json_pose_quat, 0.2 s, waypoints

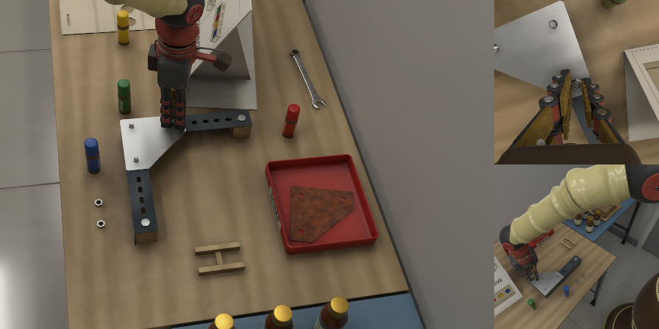R 432 548 67, 0 0 -100, -10 100 0, 13. Camera 634 -288 1079, -4 60 -80, 97 20 11
{"arm": {"position": [0.432, 0.548, 0.067], "rotation": [0.001, -0.049, 0.999, 0.000], "gripper": 0.013}}

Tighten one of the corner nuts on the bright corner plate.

{"arm": {"position": [0.432, 0.549, 0.067], "rotation": [0.001, -0.048, 0.999, 0.000], "gripper": 0.000}}
